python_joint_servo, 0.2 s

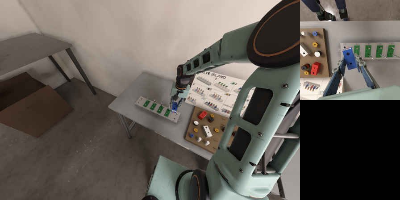R joints -6 26 20 112 -13 44 25, 440 174 134, 0 0 -100, -17 99 0, 31. Torso joints 436. Base. Head 24 50. Camera -9 166 694, 59 26 -77, 40 -92 0
arm.servo_j([-0.111, 0.461, 0.355, 1.959, -0.231, 0.762, 0.430])
arm.gripper.move(0.031)
torso.move(0.436)
base.move(0.000, 0.000, 0.000)
head.move(0.413, 0.874)

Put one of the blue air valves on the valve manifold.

arm.servo_j([-0.188, 0.484, 0.315, 1.915, -0.213, 0.771, 0.610])
arm.gripper.move(0.021)
